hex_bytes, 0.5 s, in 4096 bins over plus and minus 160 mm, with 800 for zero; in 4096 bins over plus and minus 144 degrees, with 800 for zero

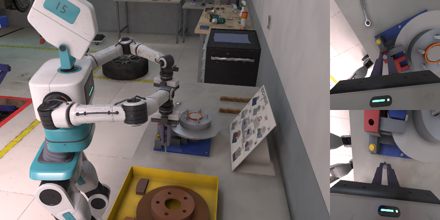R 7 830 1236, 0 100 0, 98 0 -20, 16. L 9 769 1484, 0 100 0, 88 0 -47, 16. Base. Camera 909, 0 47 88, 100 0 0

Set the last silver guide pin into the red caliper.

800800800800800800FFF8007FF804800802B7AFFF800800800
